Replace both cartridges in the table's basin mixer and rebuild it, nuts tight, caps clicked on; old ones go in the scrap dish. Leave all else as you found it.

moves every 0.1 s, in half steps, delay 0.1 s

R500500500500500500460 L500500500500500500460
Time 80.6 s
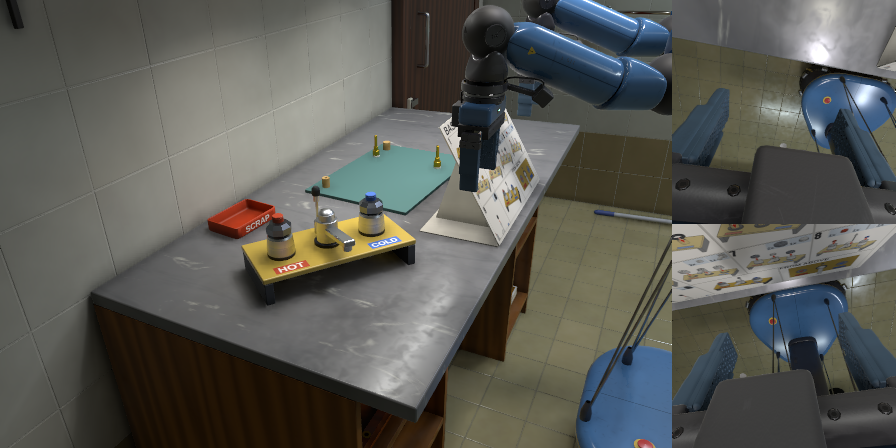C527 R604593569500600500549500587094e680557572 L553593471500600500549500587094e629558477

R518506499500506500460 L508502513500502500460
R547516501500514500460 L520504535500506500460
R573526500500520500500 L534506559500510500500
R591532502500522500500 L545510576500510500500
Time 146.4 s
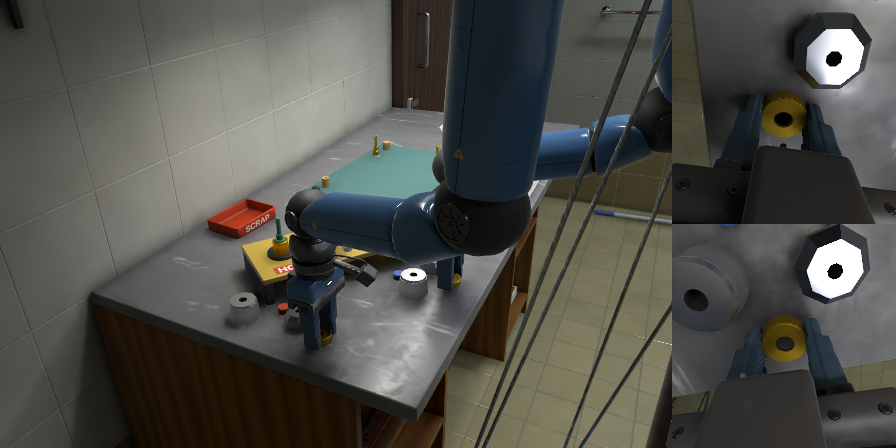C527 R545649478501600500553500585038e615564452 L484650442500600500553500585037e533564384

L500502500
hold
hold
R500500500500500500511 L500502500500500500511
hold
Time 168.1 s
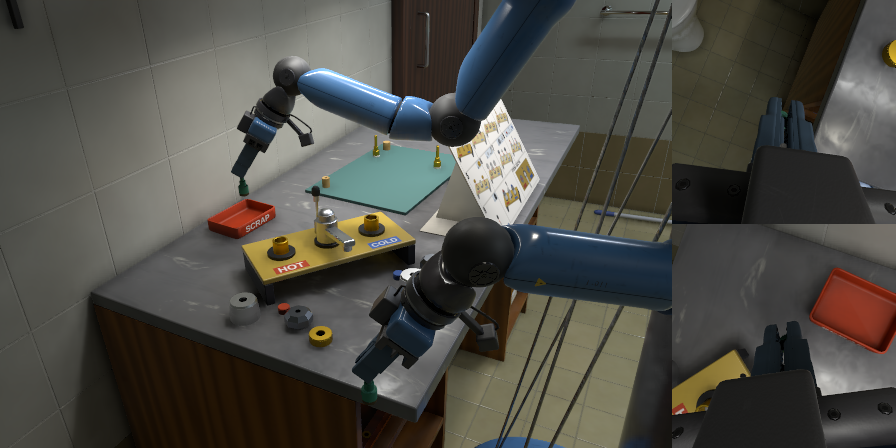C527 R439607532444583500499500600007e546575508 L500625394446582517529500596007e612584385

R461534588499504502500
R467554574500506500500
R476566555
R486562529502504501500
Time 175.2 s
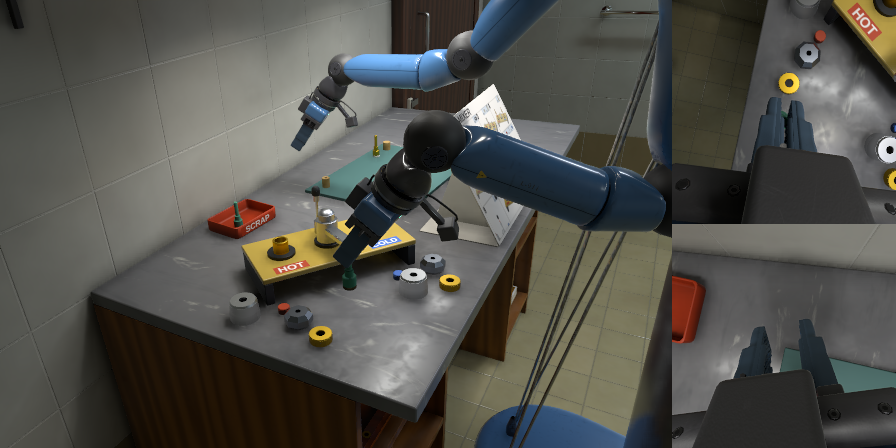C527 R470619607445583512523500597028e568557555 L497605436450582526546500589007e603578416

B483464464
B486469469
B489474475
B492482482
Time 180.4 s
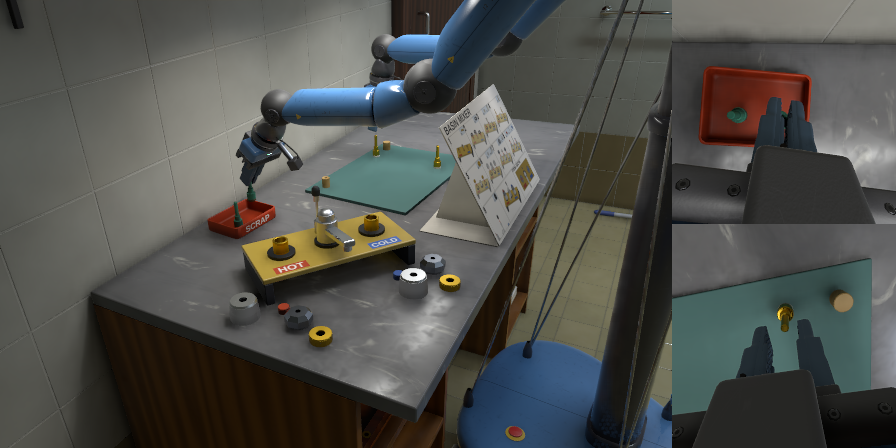C527 R520627656487599509556500583025e597558611 L439625561456582536564500576007e538563512

R500552500 L499546502
R498556500 L499550502
R498542500 L499542502
R500522500 L502534501
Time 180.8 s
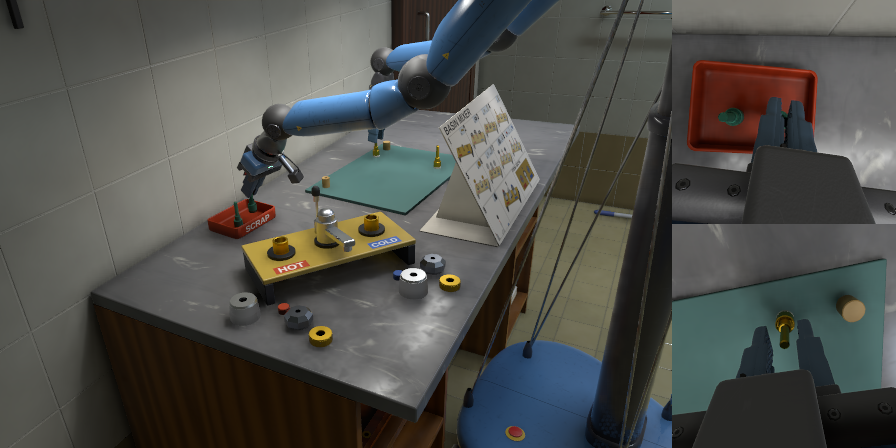C527 R520637656488599508556500583025e593554613 L439635561456582536564500576007e535560513

L502520500502498500500
L502510500
L502502500500500500500
hold
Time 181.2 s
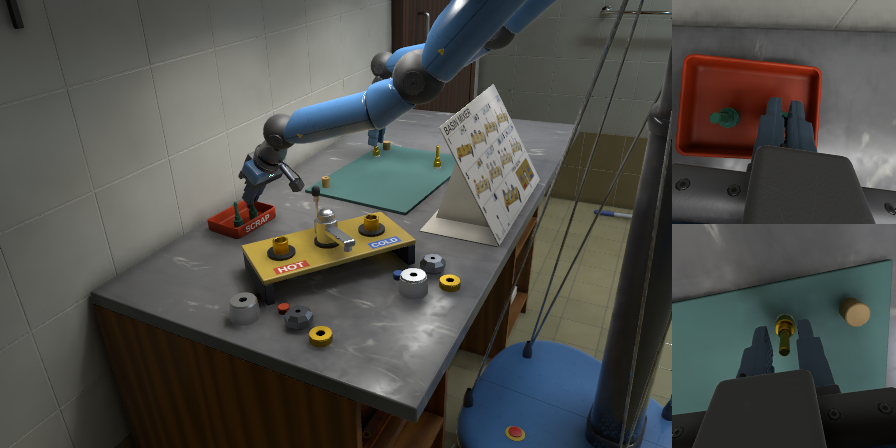C527 R520638656488599509556500583025e593554613 L439637562456582537564500577007e533559514

hold
R500502500500500500475 L500502500500500498519
hold
hold
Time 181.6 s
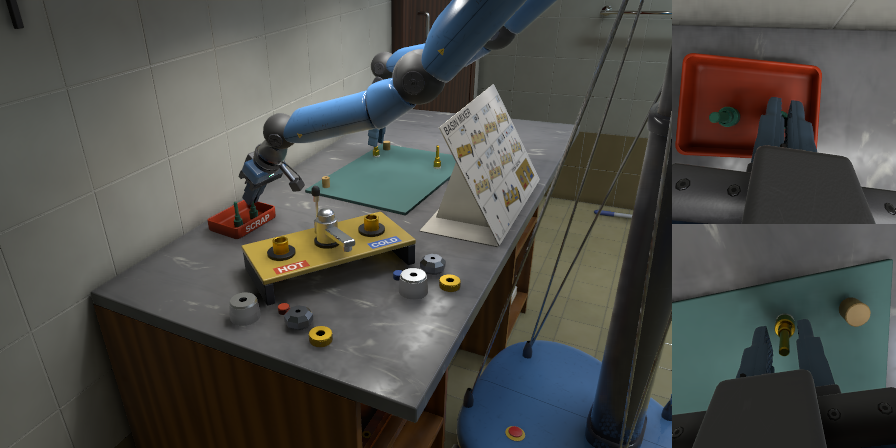C527 R520638656488599509556500583025e593554613 L439637562457582537564500577007e533559514

hold
hold
hold
R500494500 L500496500
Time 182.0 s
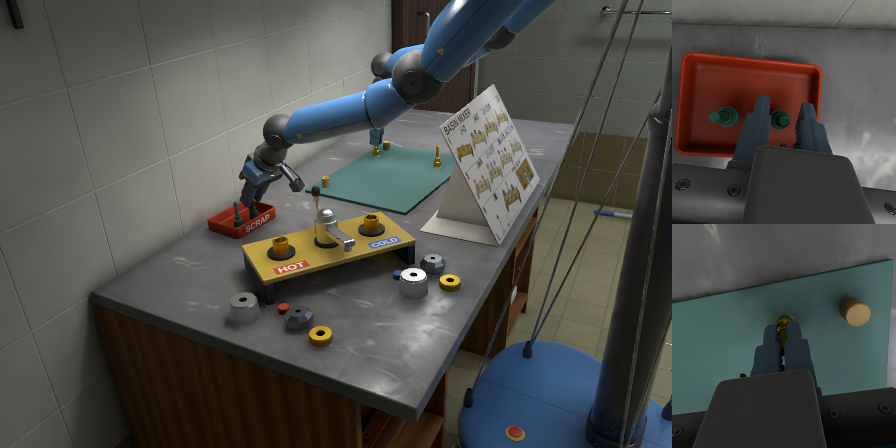C527 R520638656488599509556500583008e593554613 L439638562457582537564500577026e533558514

R500478500 L500484500
R500458502 L500468500
R510442514 L500454500
R522434530 L502446501
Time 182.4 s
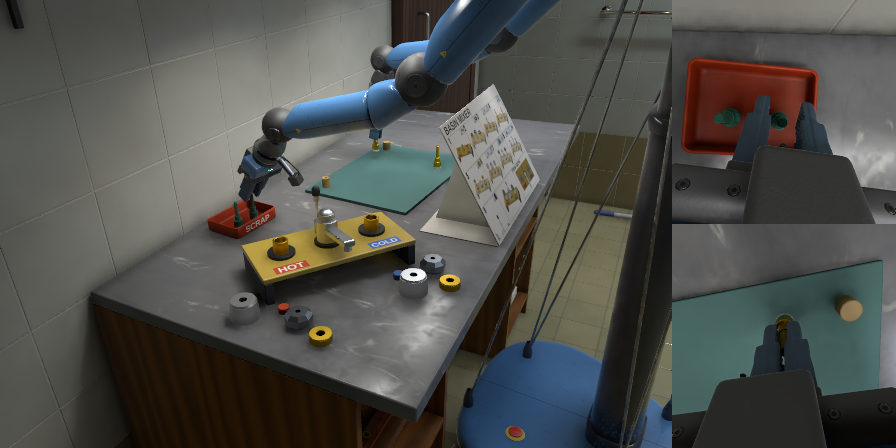C527 R521630657488599509556500583008e596557612 L438632562457582536564500577026e536561513

R534432547 L511444518497502497500
R544434561 L520448540494506493500
R550440570 L530454565492506492500
R551444574 L543464582492506492500
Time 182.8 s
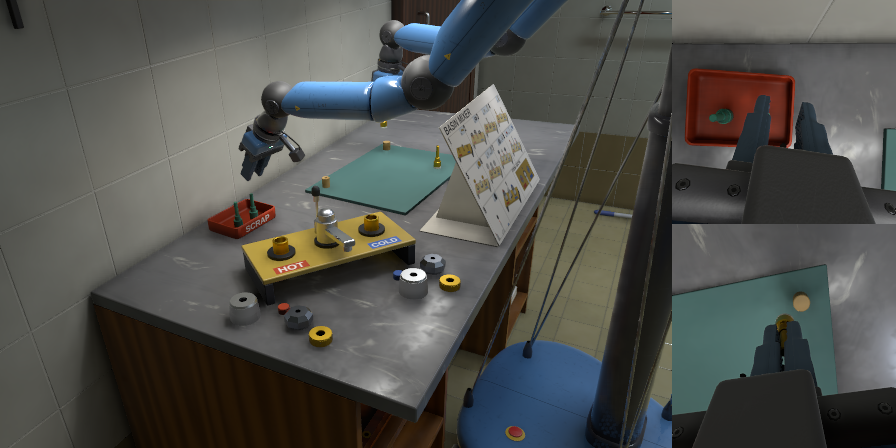C527 R529618667488599509556500583008e600558615 L441621567460585535566500575026e537561514

R551446574 L552472588492506492500
R552446576 L559476589492506492500
R553450575 L564482585494506491500
R553454575 L569486582494506491500
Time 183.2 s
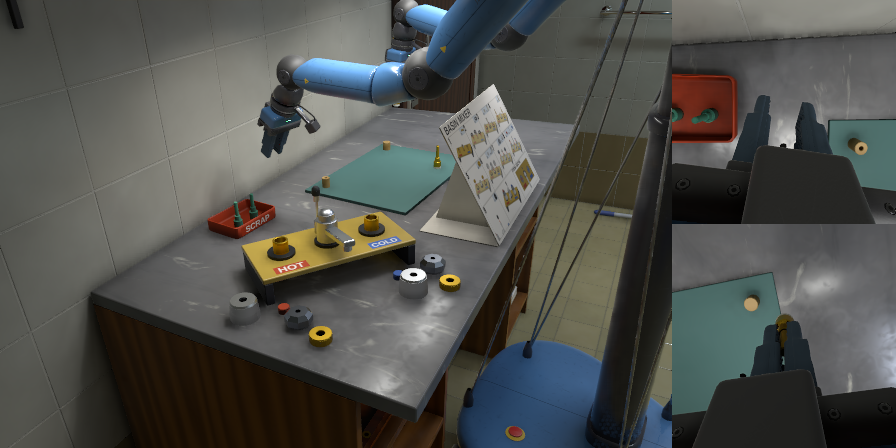C527 R541605686488599508556500583008e605556625 L455615589468590531570500572026e540559526

R554456577 L575488578492506492500
R554460579 L579490578492506492500
R554466577 L584494572492506492500
R551472574 L586496567492506492500
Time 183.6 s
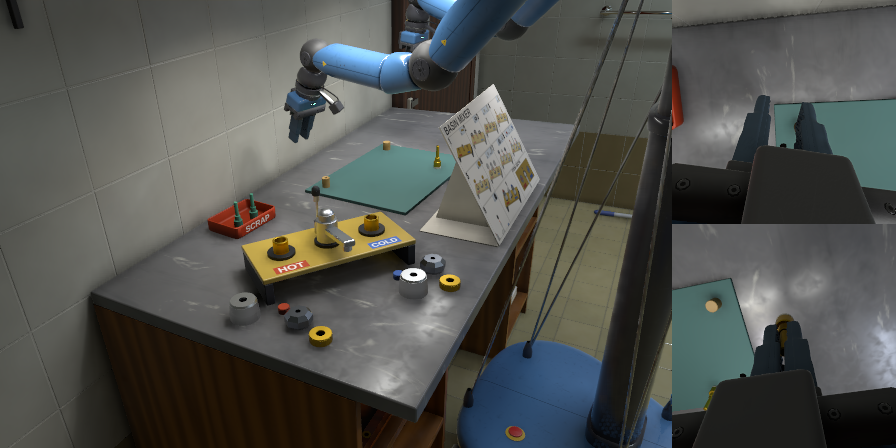C527 R552597701488599508556500583008e607552633 L470613604474593527572500569026e543557533

R540486556 L589498561492506492500
R527500537 L594498555492506492500
R513504518 L597500550492506494500
L600502546492506494500
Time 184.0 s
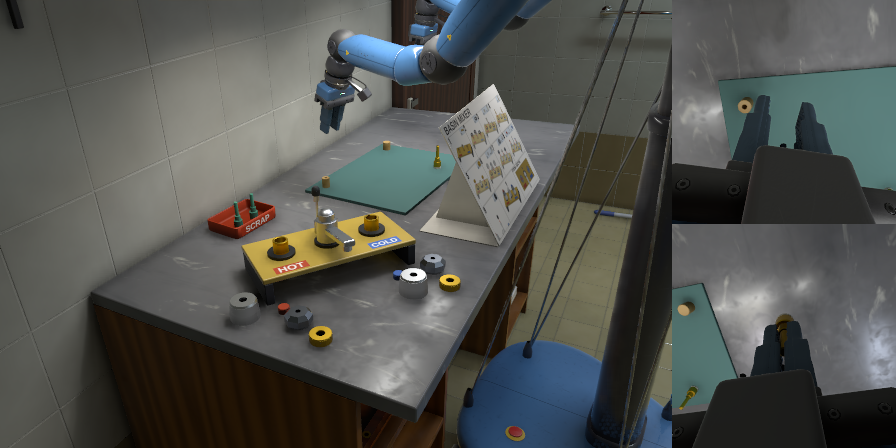C527 R559595712488599508556500583008e610547640 L490613617480596522575500566026e549556540

L602506539492506492500
L604506536492506492500
L606506530492506492500
L609508523492504492500
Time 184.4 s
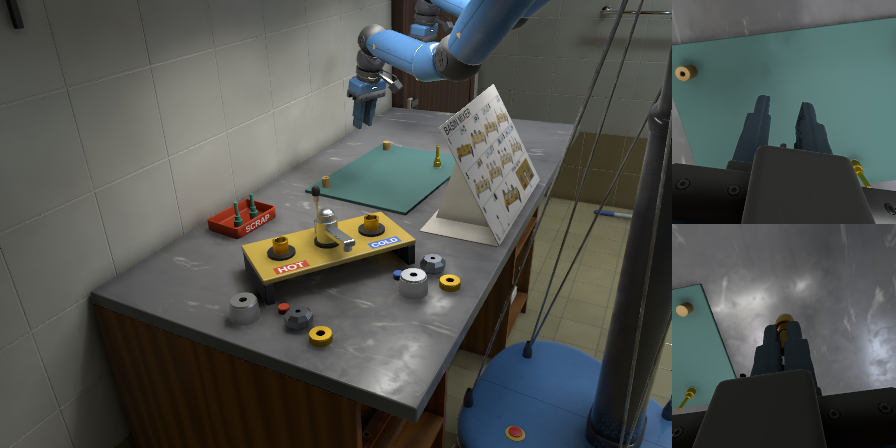C527 R559595712488599509556500583008e610547641 L513614626486598516578500563026e558557546

L609512517492504492500
L608514513492506492500
L608518504492506492500
L609520498490506494500
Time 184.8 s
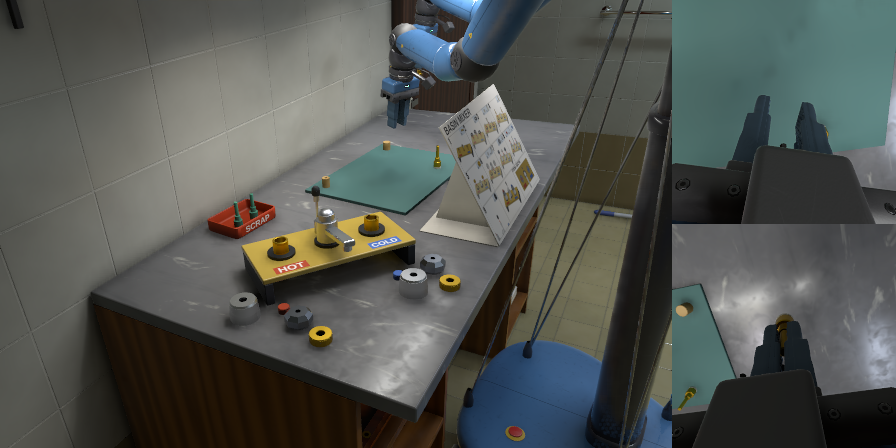C527 R559595712488599509556500583008e610547641 L540618630493599510580500559026e569558548

L603526493490506494500
L595530491492506492500
L569534489492506492500
L543530492492506494500
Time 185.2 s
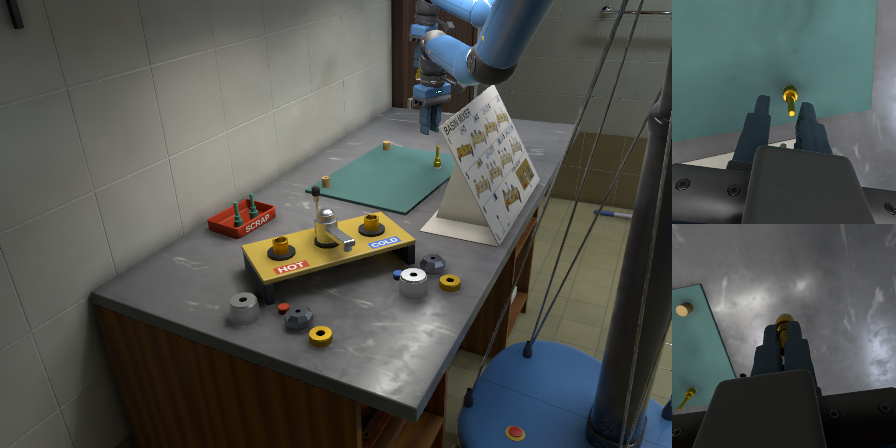C527 R559595712488599509556500583008e610547641 L558623628498600504583500556026e575560548

L519518495495504495500
hold
hold
hold
